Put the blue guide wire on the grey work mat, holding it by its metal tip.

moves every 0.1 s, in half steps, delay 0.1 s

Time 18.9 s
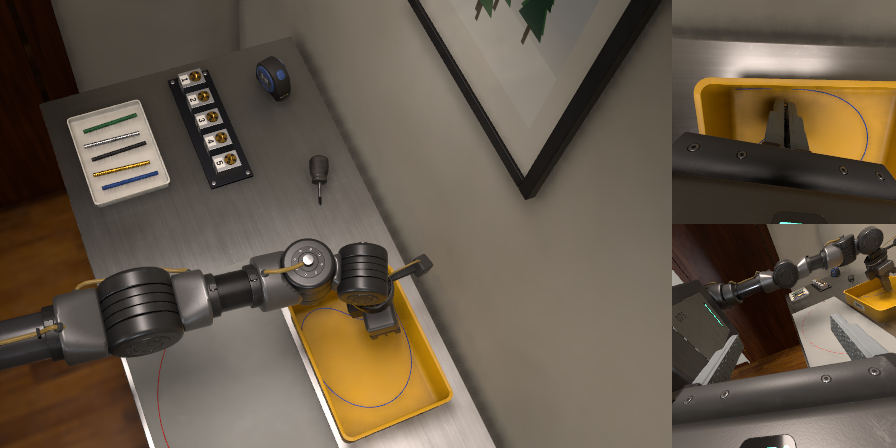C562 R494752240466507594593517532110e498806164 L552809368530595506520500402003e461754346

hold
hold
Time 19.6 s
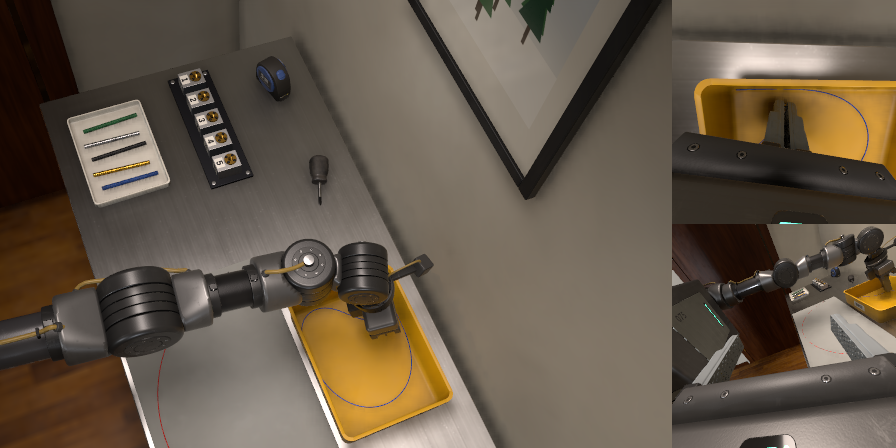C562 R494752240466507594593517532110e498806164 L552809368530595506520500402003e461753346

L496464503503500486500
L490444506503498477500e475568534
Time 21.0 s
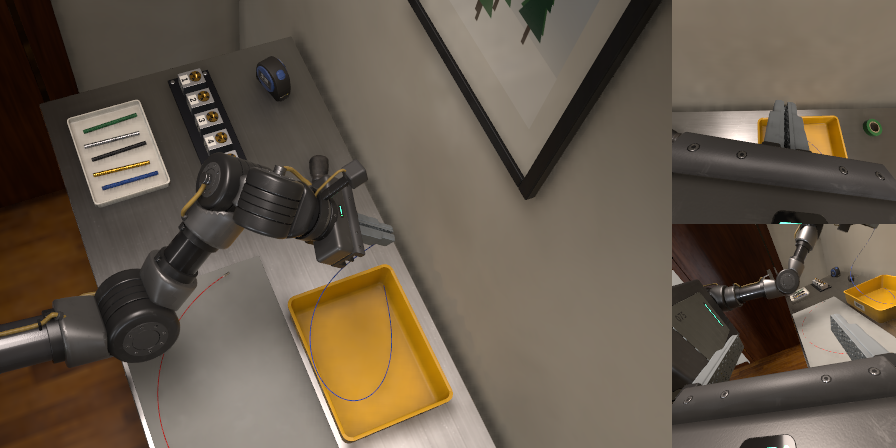C562 R494752240466507594593517532110e498806164 L544744377580559513517500401003e459760349

L487384516503496486500
L489384512502494488500
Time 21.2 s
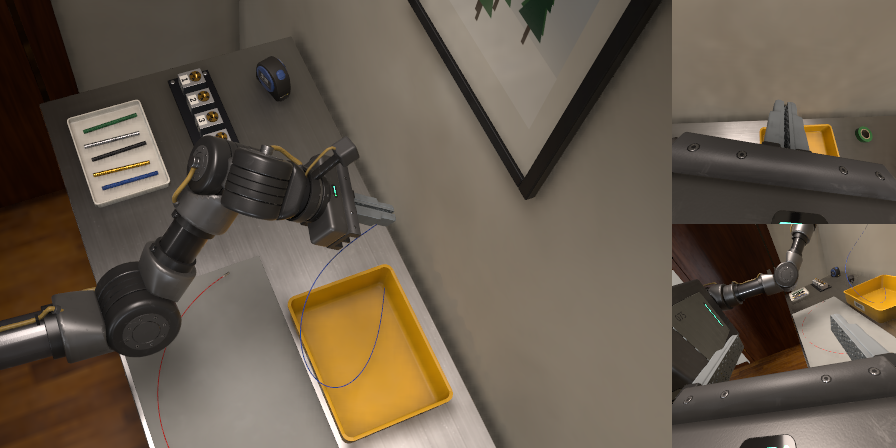C562 R494752240466507594593517532110e498806164 L542732379583554514517500401003e459753350

L488386510502492492500
L489384508501490494500
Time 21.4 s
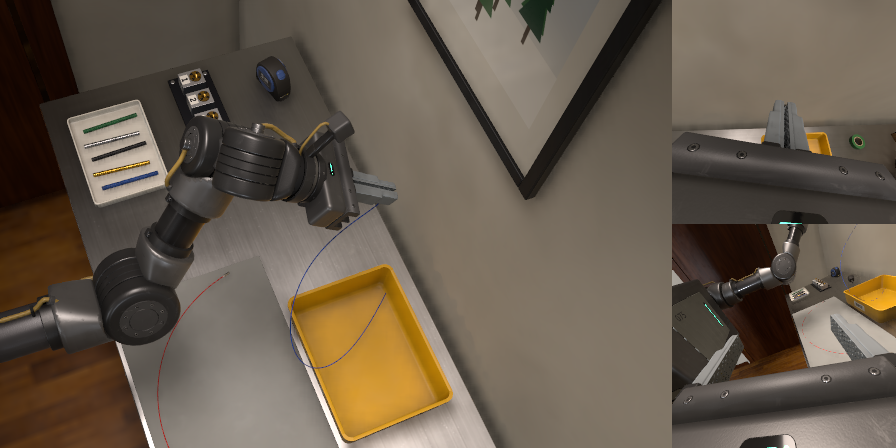C562 R494752240466507594593517532110e498806164 L541720380585550517519500402003e459745352

L488386505502488496500
L488386505502488496500
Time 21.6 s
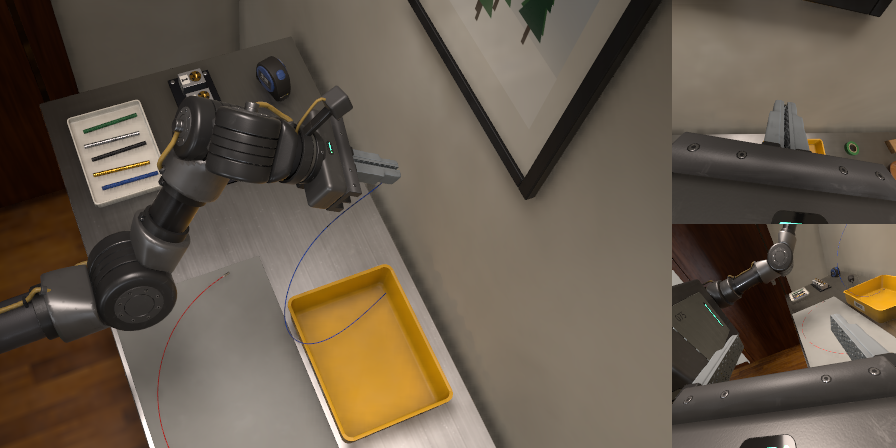C562 R494752240466507594593517532110e498806164 L540708381585549520523500403003e458735354

L489386503502488496500
L483390498499486497500
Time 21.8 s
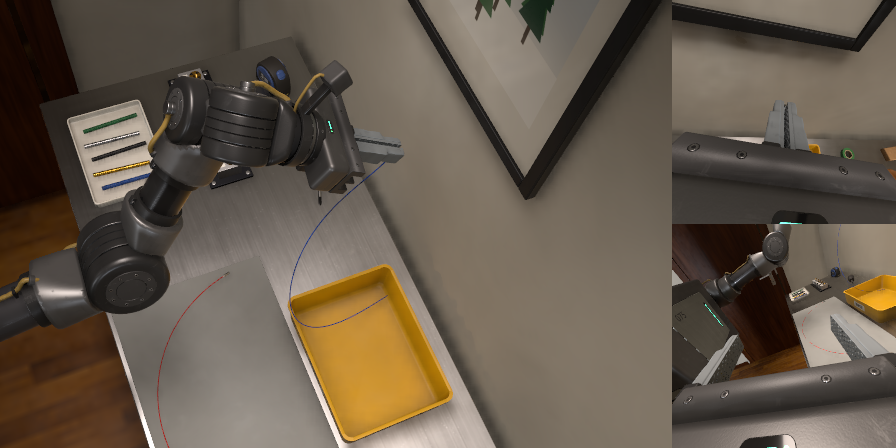C562 R494752240466507594593517532110e498806164 L539696381584548524528500404003e455725356

L475398491499486497500
L466410479501488498500
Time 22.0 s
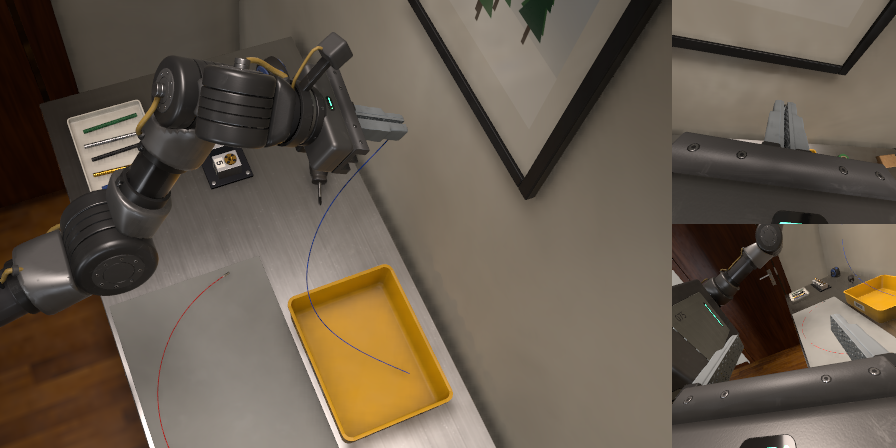C562 R494752240466507594593517532110e498806164 L537685381583548528532500405003e452715355

L459426471501490498500
L463448471500492500500
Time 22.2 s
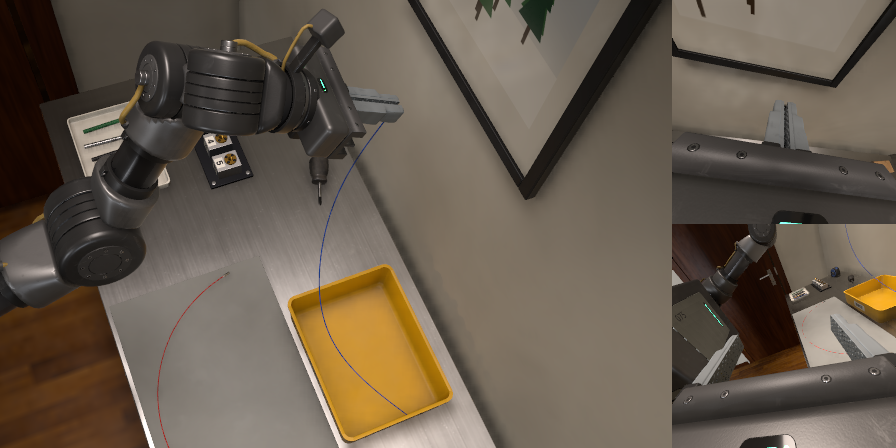C562 R494752240466507594593517532110e498806164 L533676378582547532536500407003e451710353

L474470481500494500500
L487486491
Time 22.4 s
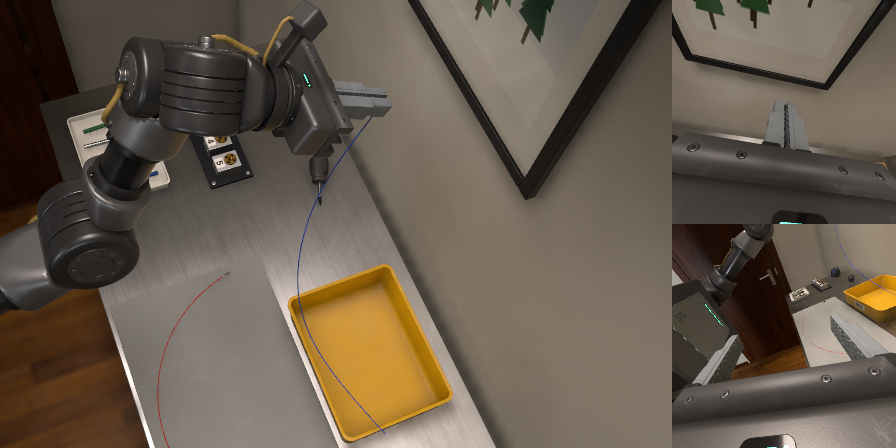C562 R494752240466507594593517532110e498806164 L530671375582547534539500408003e451707351

L496496498
hold
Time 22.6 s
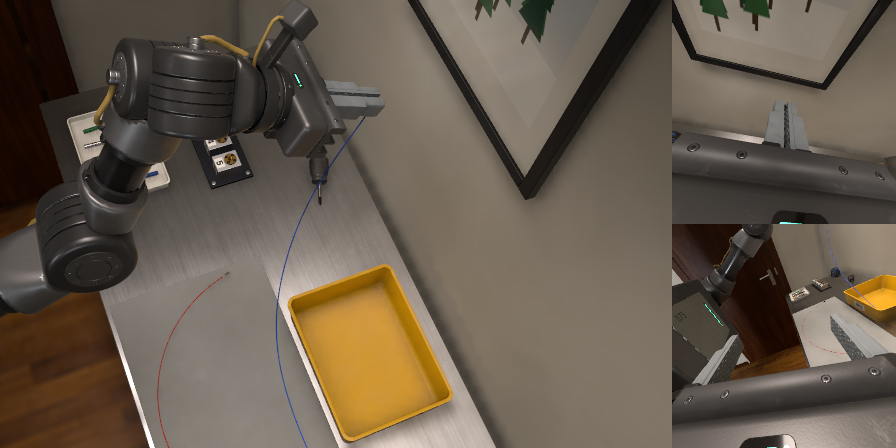C562 R494752240466507594593517532110e498806164 L529670375581547535539500408003e451707350

hold
hold
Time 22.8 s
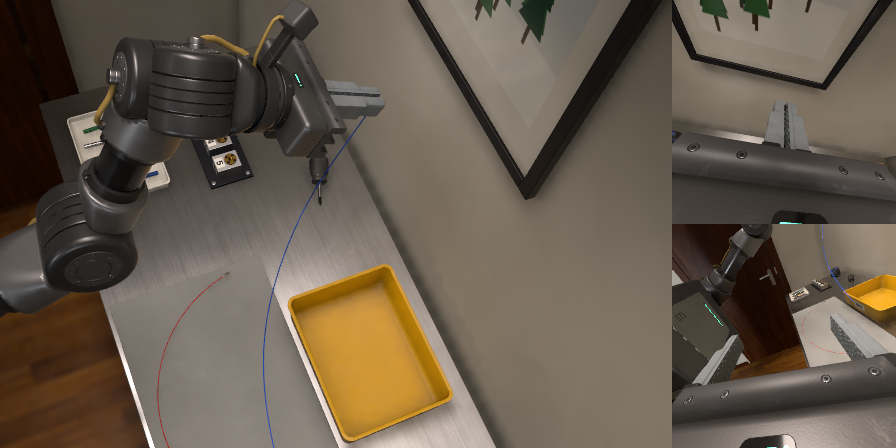C562 R494752240466507594593517532110e498806164 L529670375581547535539500408003e451707350

hold
hold
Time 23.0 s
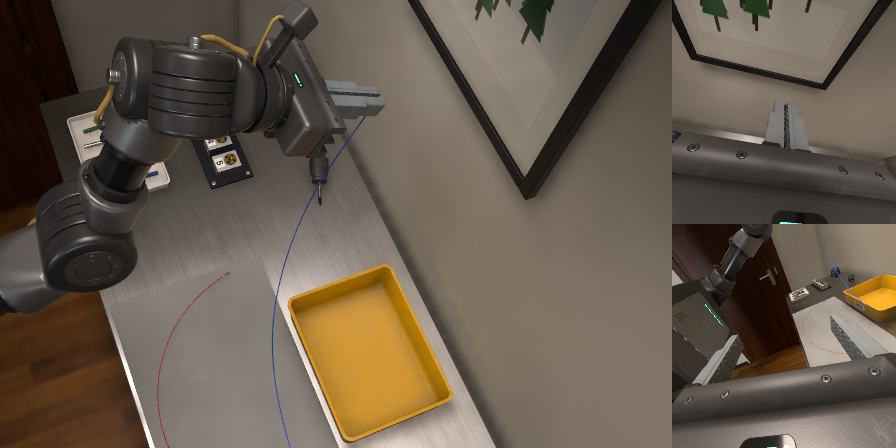C562 R494752240466507594593517532110e498806164 L529670375581547535539500408003e451707350

hold
hold
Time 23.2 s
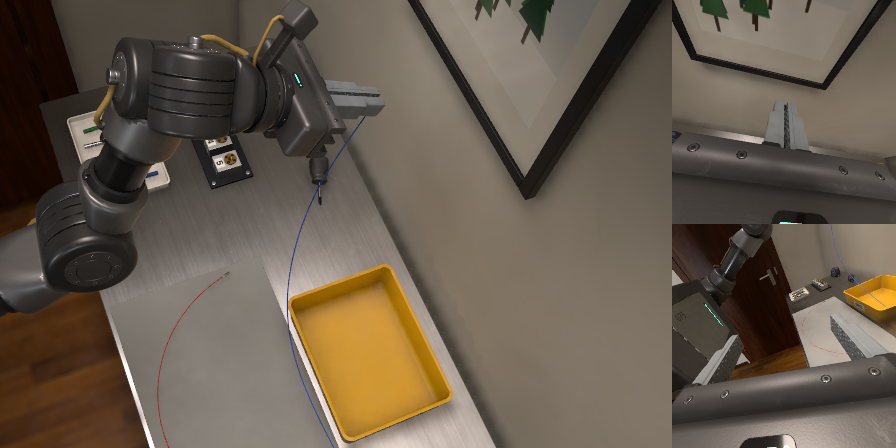C562 R494752240466507594593517532110e498806164 L529670375581547535539500408003e451707350

hold
hold
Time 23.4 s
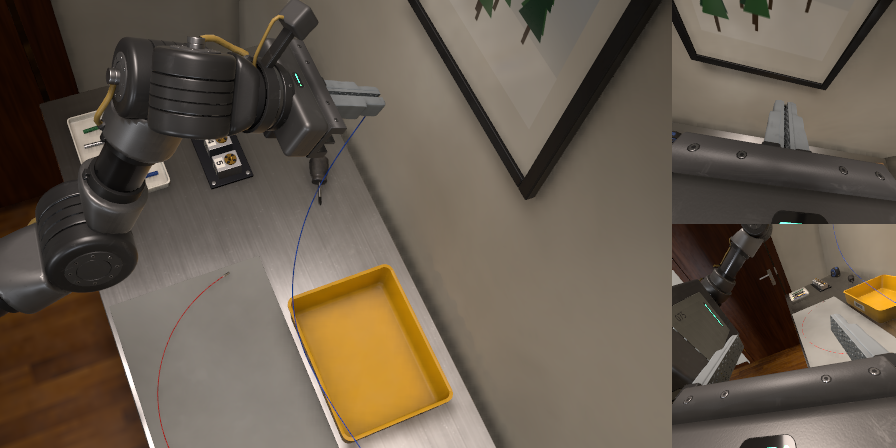C562 R494752240466507594593517532110e498806164 L529670375581547535539500408003e451707350

hold
hold
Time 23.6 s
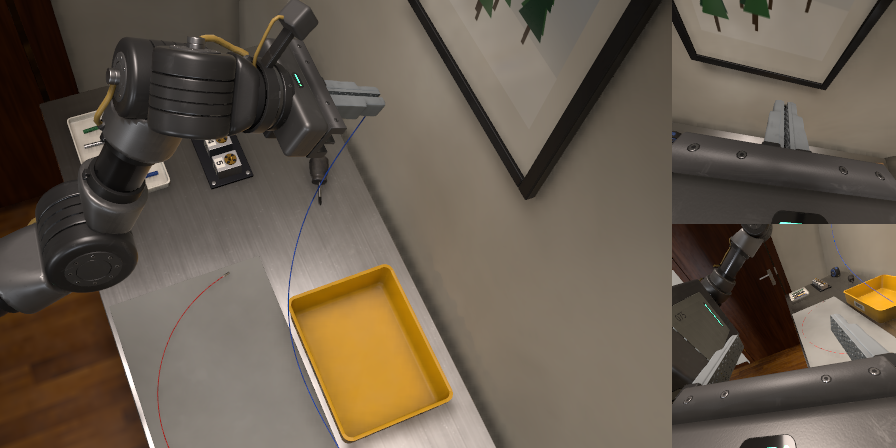C562 R494752240466507594593517532110e498806164 L529670375581547535539500408003e451707350

hold
hold
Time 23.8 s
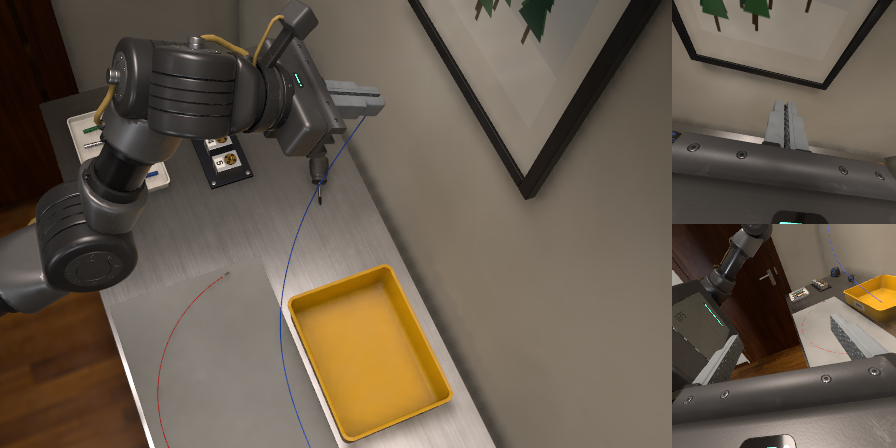C562 R494752240466507594593517532110e498806164 L529670375581547535539500408003e451707350

hold
hold
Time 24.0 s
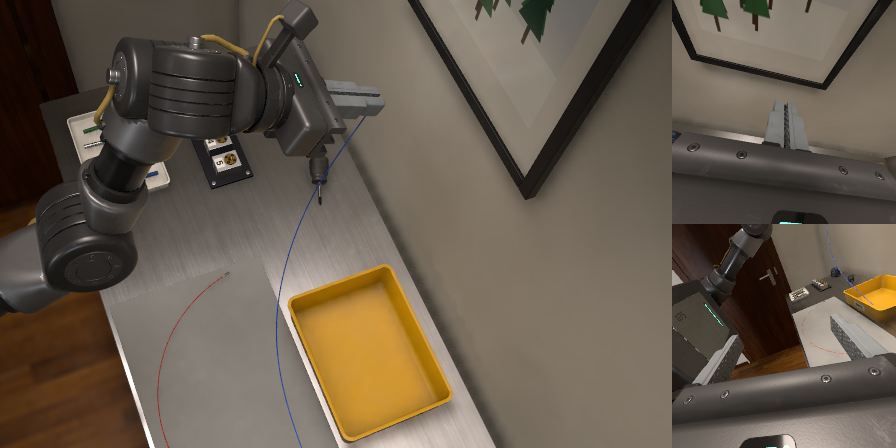C562 R494752240466507594593517532110e498806164 L529670375581547535539500408003e451707350

hold
hold
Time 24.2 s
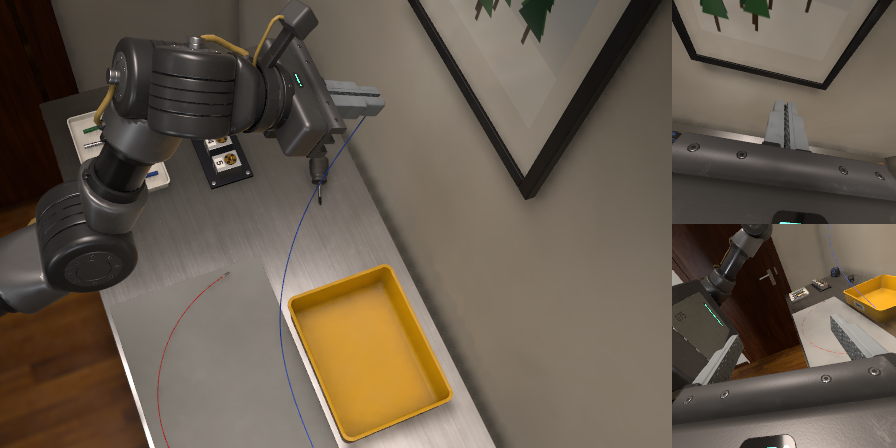C562 R494752240466507594593517532110e498806164 L529670375581547535539500408003e451707350

hold
hold
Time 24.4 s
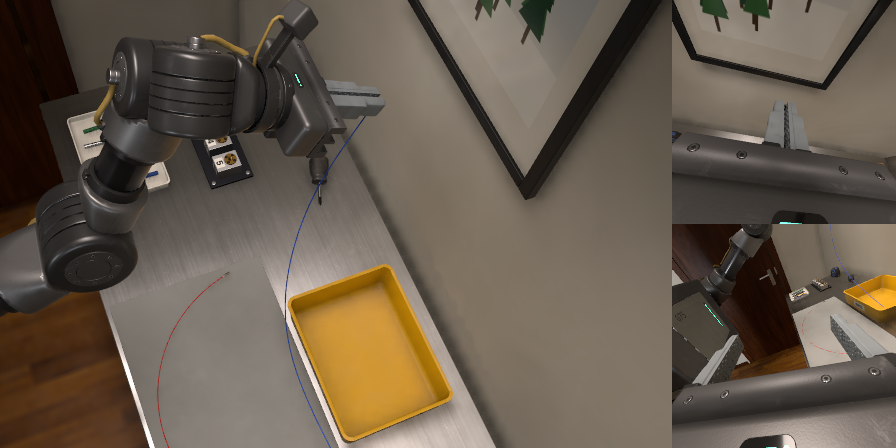C562 R494752240466507594593517532110e498806164 L529670375581547535539500408003e451707350

hold
hold
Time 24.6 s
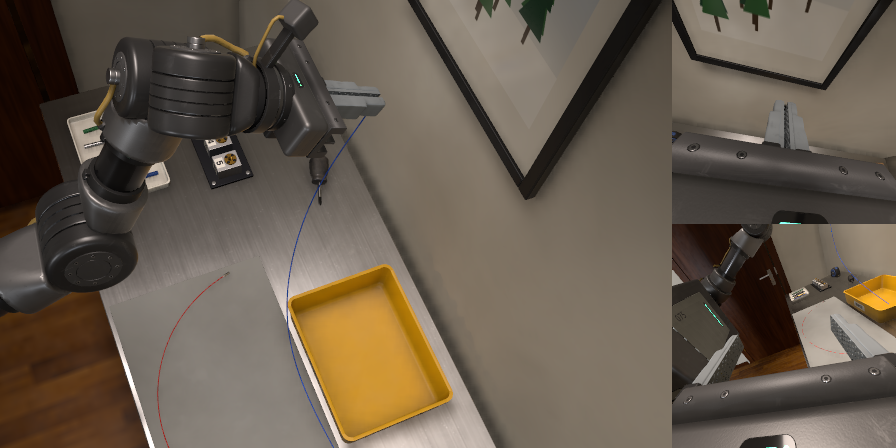C562 R494752240466507594593517532110e498806164 L529670375581547535539500408003e451707350

hold
hold
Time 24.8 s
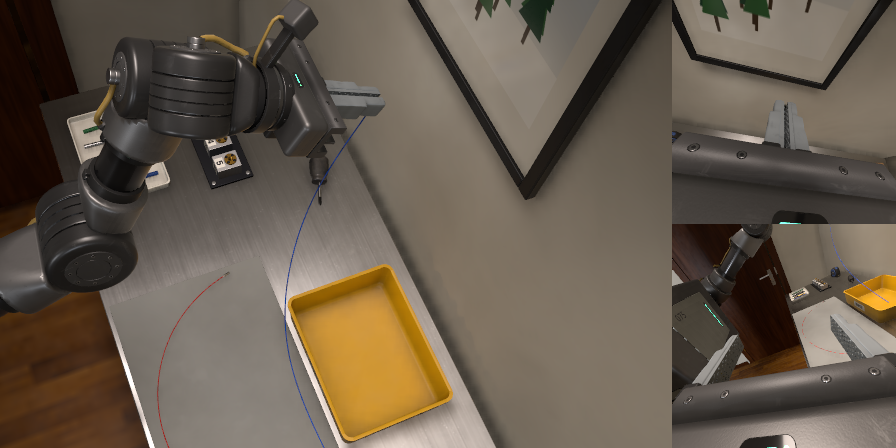C562 R494752240466507594593517532110e498806164 L529670375581547535539500408003e451707350

hold
hold
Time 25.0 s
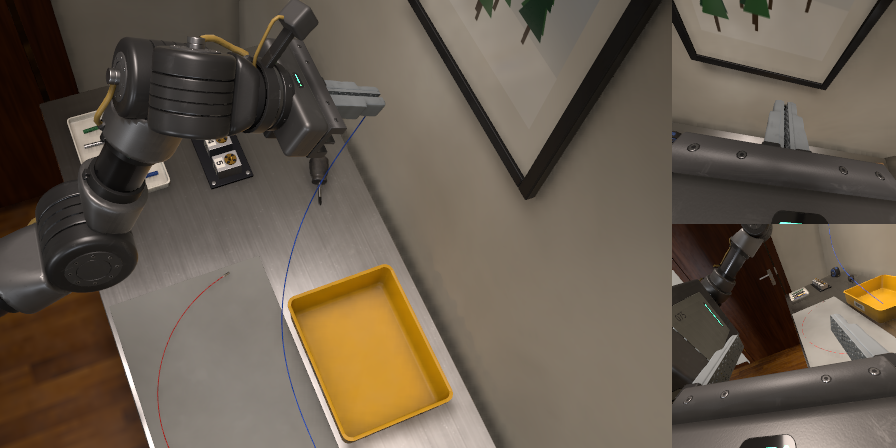C562 R494752240466507594593517532110e498806164 L529670375581547535539500408003e451707350

hold
hold
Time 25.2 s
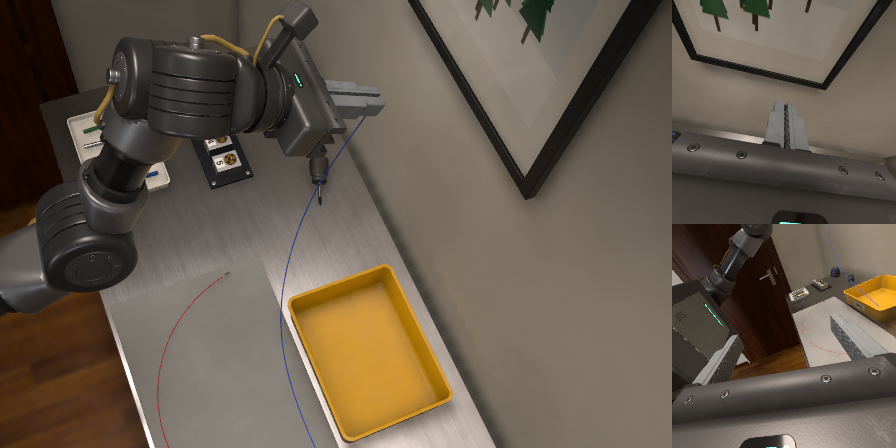C562 R494752240466507594593517532110e498806164 L529670375581547535539500408003e451707350

hold
hold
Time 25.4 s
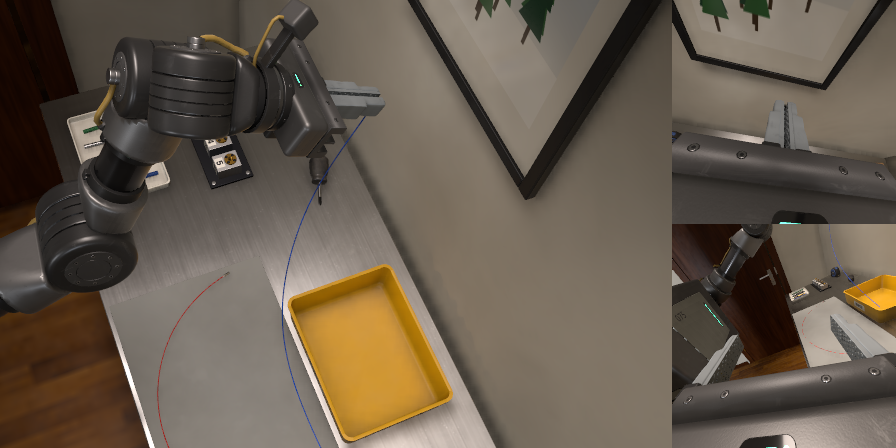C562 R494752240466507594593517532110e498806164 L529670375581547535539500408003e451707350

hold
hold
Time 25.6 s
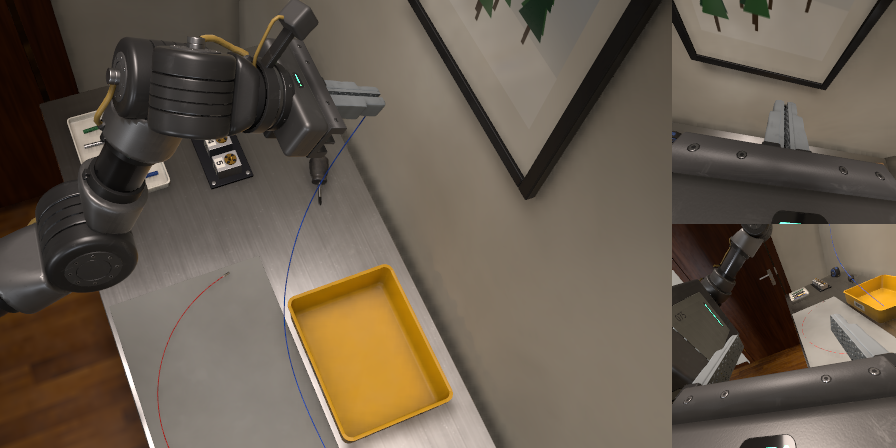C562 R494752240466507594593517532110e498806164 L529670375581547535539500408003e451707350

hold
hold
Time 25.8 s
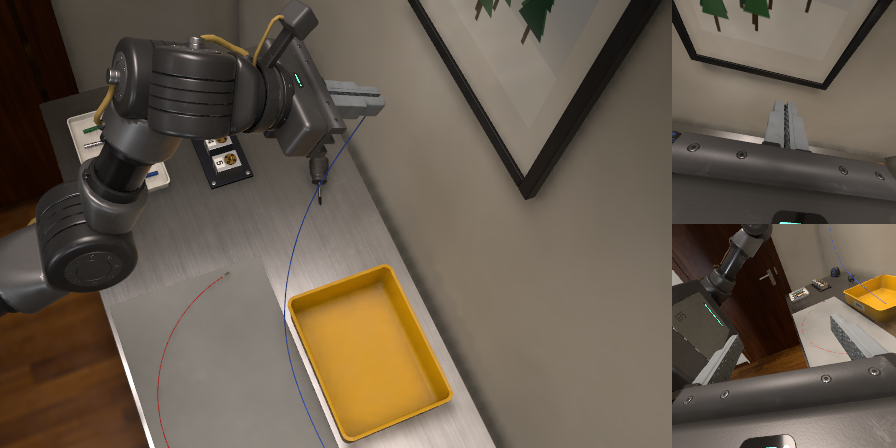C562 R494752240466507594593517532110e498806164 L529670375581547535539500408003e451707350

hold
hold
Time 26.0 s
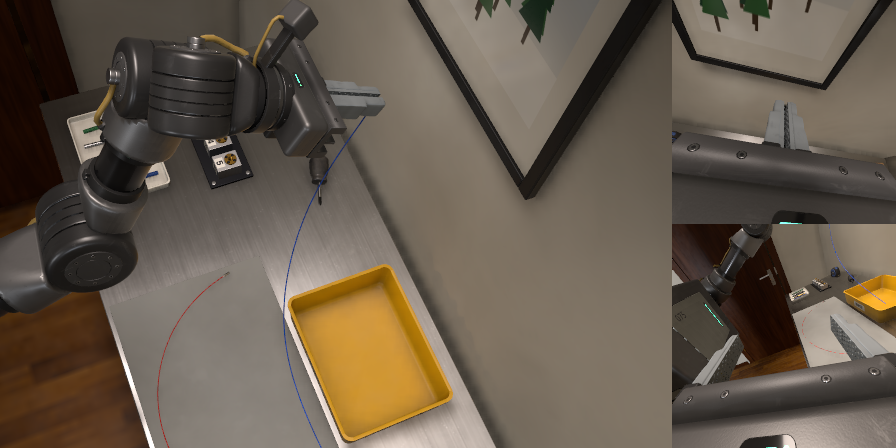C562 R494752240466507594593517532110e498806164 L529670375581547535539500408003e451707350

hold
hold
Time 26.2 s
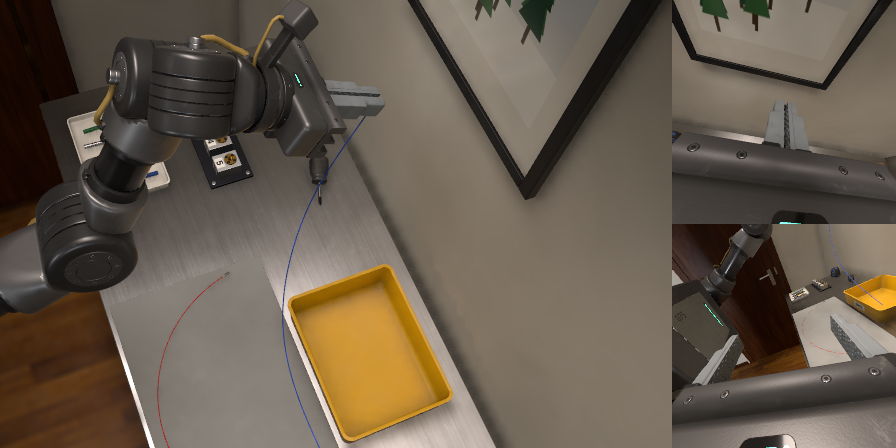C562 R494752240466507594593517532110e498806164 L529670375581547535539500408003e451707350

hold
hold
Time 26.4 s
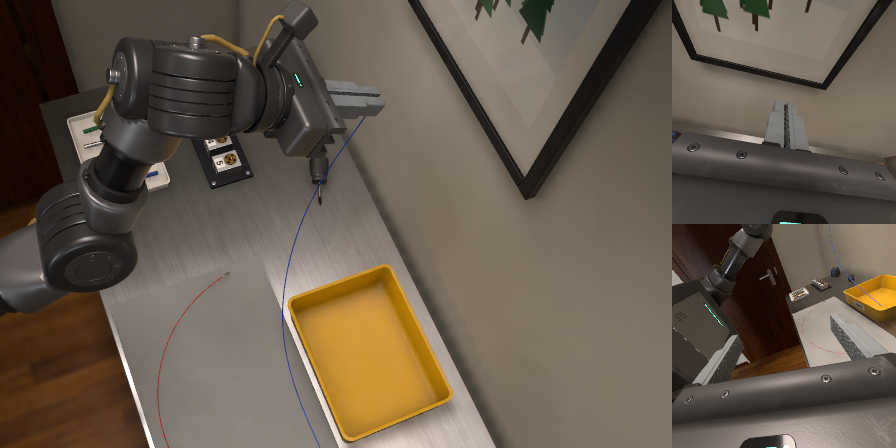C562 R494752240466507594593517532110e498806164 L529670375581547535539500408003e451707350

hold
Le491488504
Le482474508
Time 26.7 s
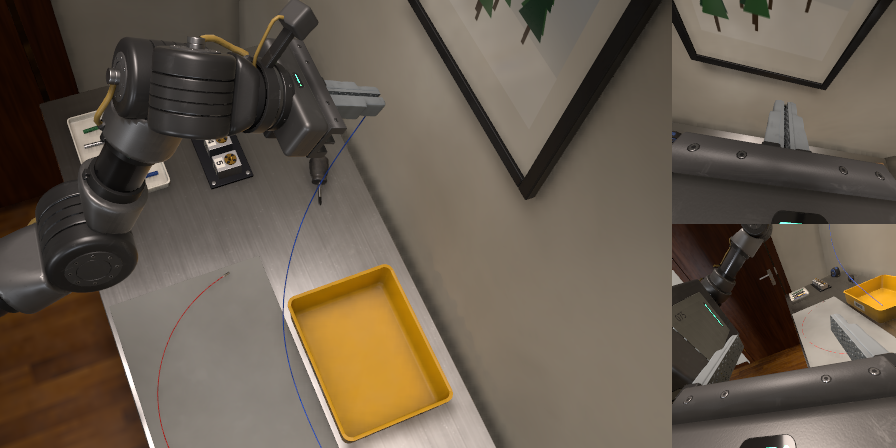C562 R494752240466507594593517532110e498806164 L529670375581547535539500408003e451706351

Le476464512
Le473460513
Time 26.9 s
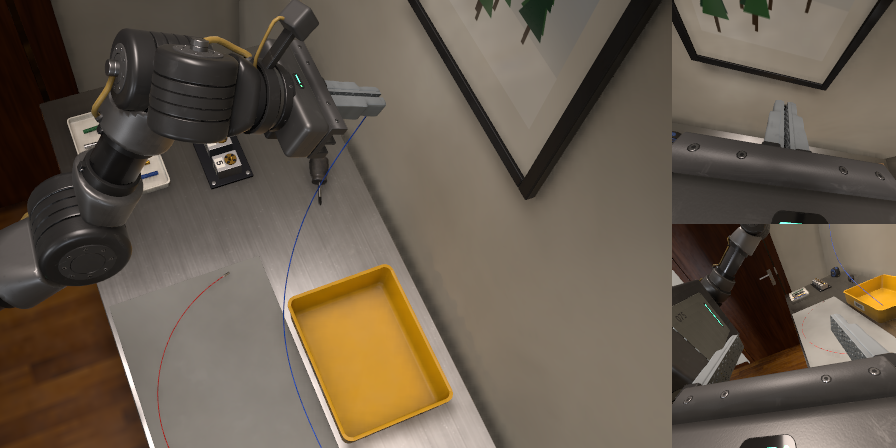C562 R494752240466507594593517532110e498806164 L529670375581547535540500408003e448703352

Le470460513
L500498500e469460511
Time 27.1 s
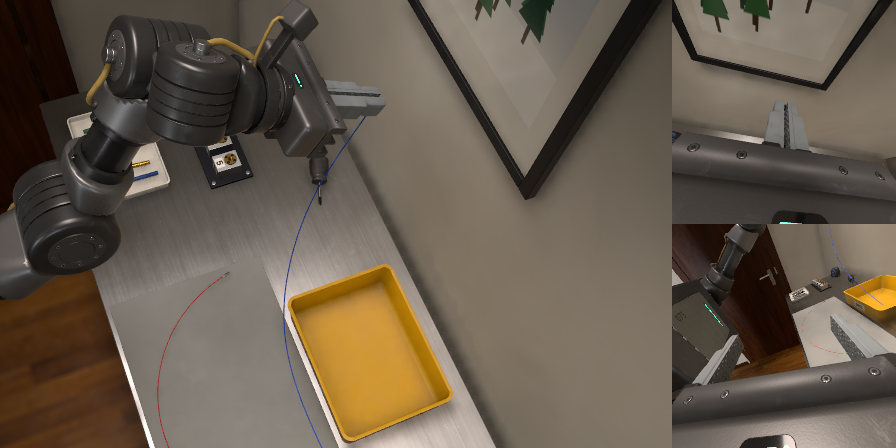C562 R494752240466507594593517532110e498806164 L529670375581547535540500408003e445699353

Le468462508
Le469462506
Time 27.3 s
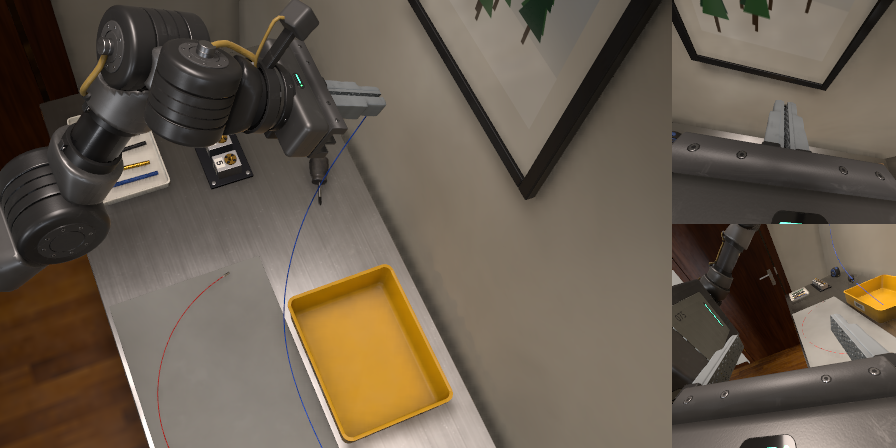C562 R494752240466507594593517532110e498806164 L529670375581547535540500408003e442695354

L498500499500500500500e471466503
Le475468500
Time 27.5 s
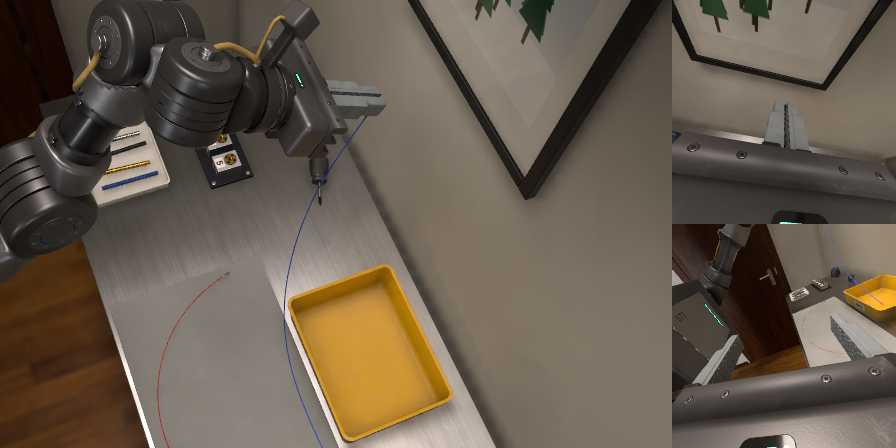C562 R494752240466507594593517532110e498806164 L529670375581547535540500408003e439691355

Le477470497
Le478472495
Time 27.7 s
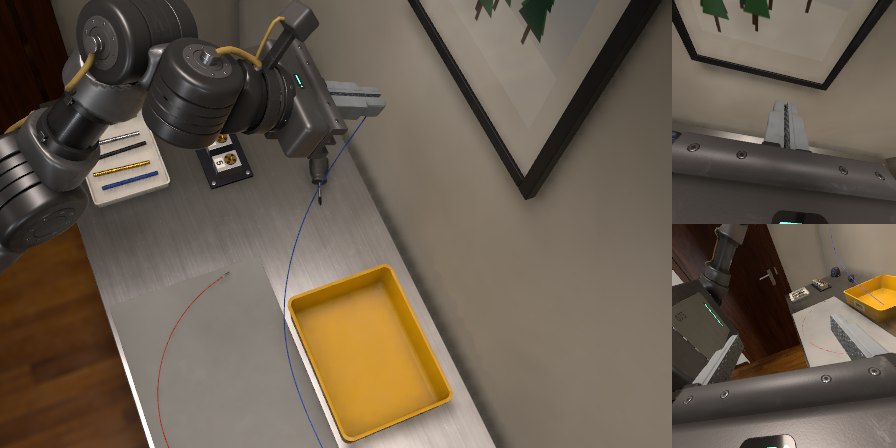C562 R494752240466507594593517532110e498806164 L529670375581547535540500408003e437688355

Le480474494
Le484476492
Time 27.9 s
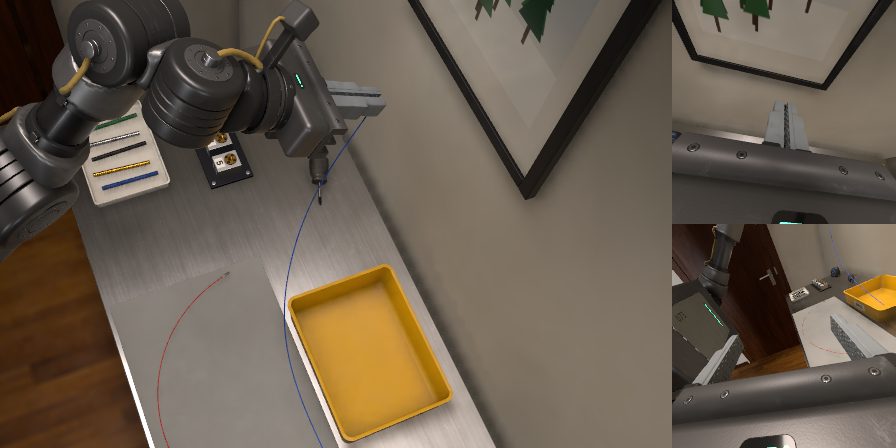C562 R494752240466507594593517532110e498806164 L529670375581547535540500408003e435686354

Le484478492
Le485482490
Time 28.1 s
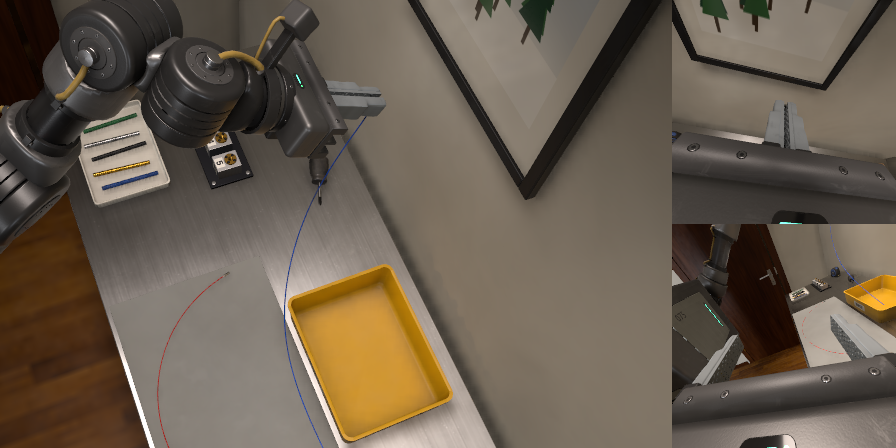C562 R494752240466507594593517532110e498806164 L529670375581547535540500408003e433683353

Le487482491
L498504499
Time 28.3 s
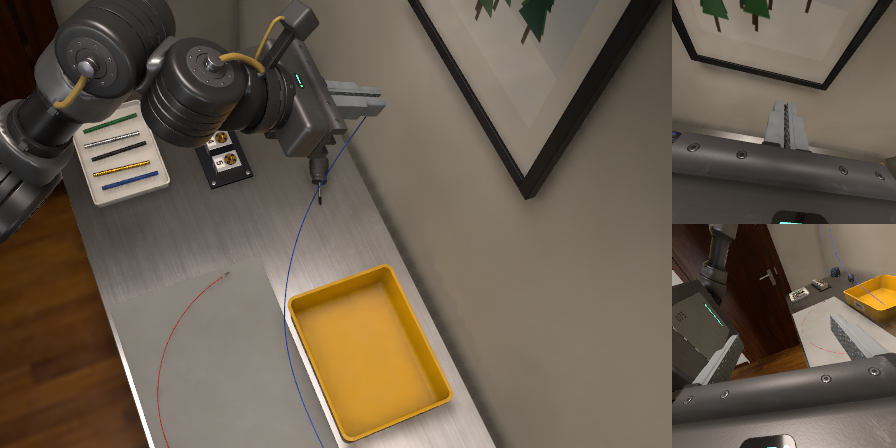C562 R494752240466507594593517532110e498806164 L529670375581547535540500408003e432683353

L496516498e489504521
L496538498e480514546
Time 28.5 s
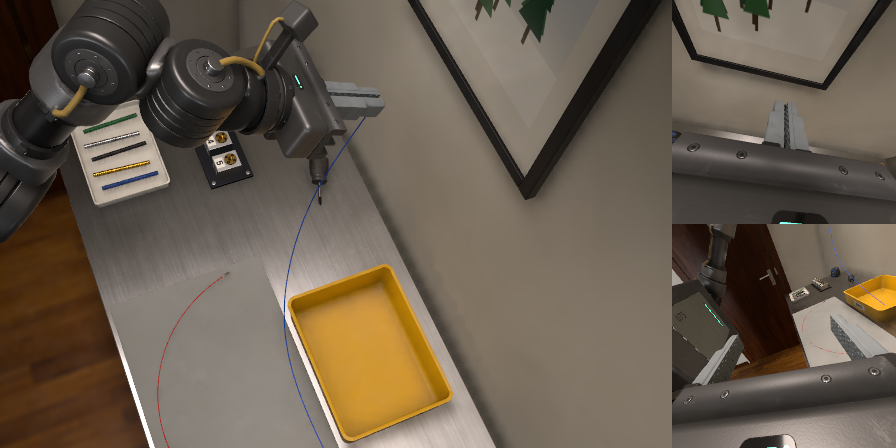C562 R494752240466507594593517532110e498806164 L529671374581546535540500408003e431682354

L492566498e476528571
L488588496e477542581
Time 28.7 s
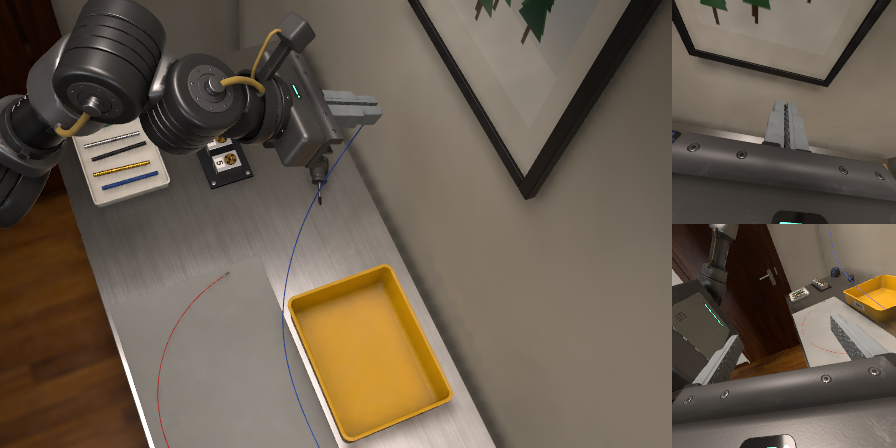C562 R494752240466507594593517532110e498806164 L528675374581546536540500408003e430683357

L488594496e477542574
L488592496e472530560
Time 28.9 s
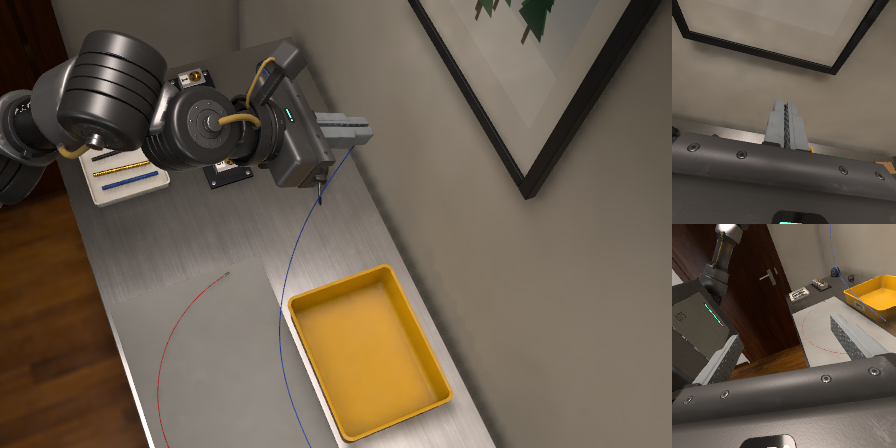C562 R494752240466507594593517532110e498806164 L527688374581546535540500408003e426689369

L486592497498502504500e467518548
L482596500495502509500e469512538
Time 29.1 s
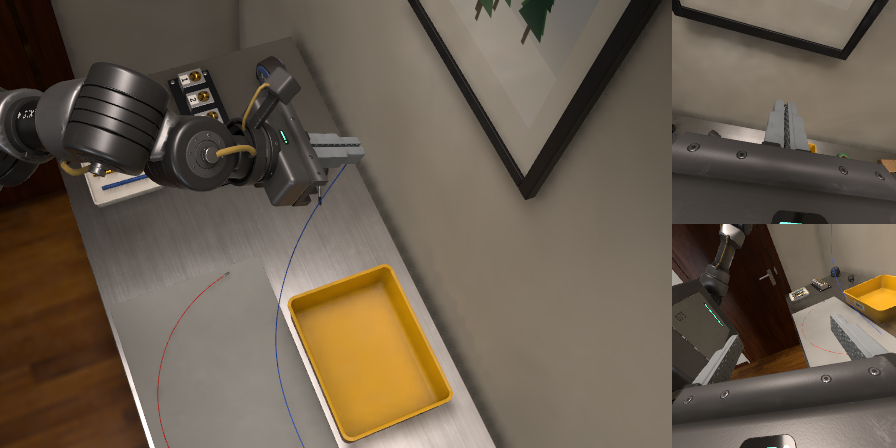C562 R494752240466507594593517532110e498806164 L525697374581547535540500408003e423691375

L479600509492500516500e472504526
L477606517490500522500e474498518
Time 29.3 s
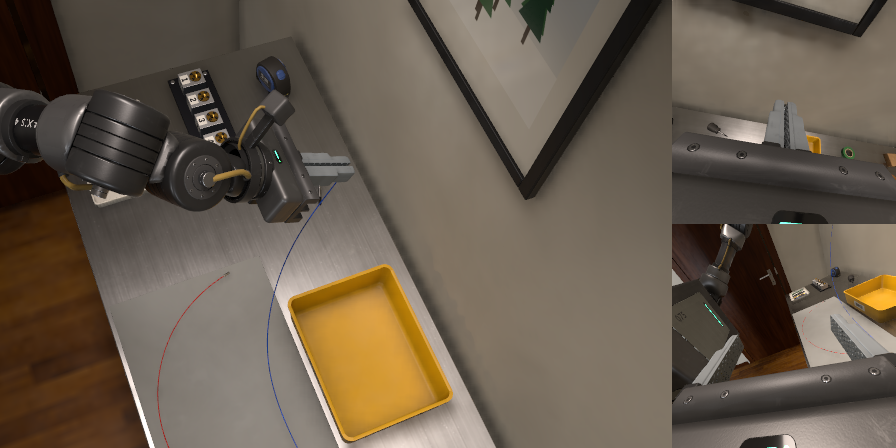C562 R494752240466507594593517532110e498806164 L523708374578552534540500408003e420692378

L475608521489500526500e477496513
L473606522488500527500e482500513
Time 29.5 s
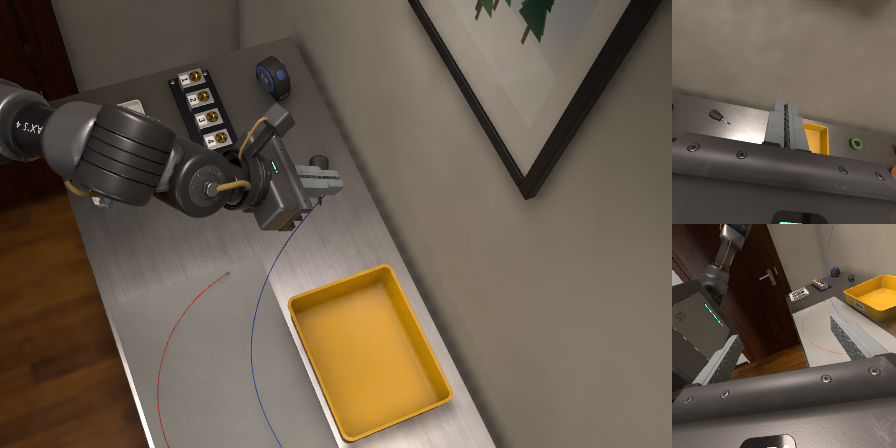C562 R494752240466507594593517532110e498806164 L521719377573560532540500408003e417692379

L471604521488502527500e489506512
L471606521488502527500e498518517
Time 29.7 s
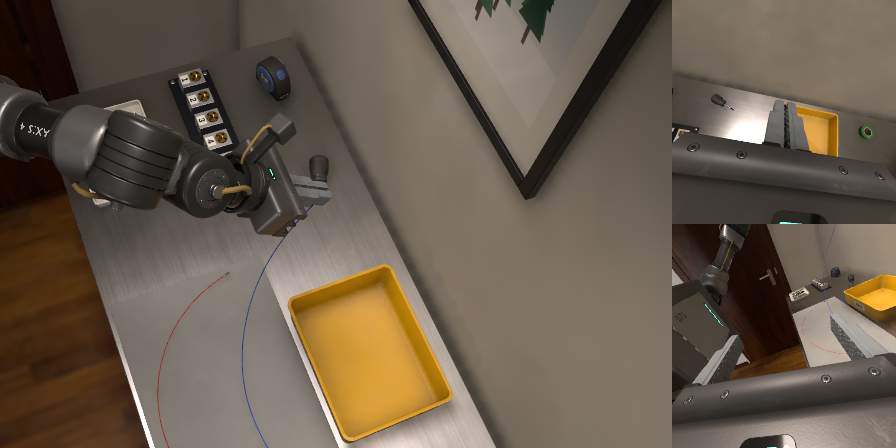C562 R494752240466507594593517532110e498806164 L518731379567568529540500408003e416692381

L469606520488500527500e505526516
L467606519488500527500e505520512
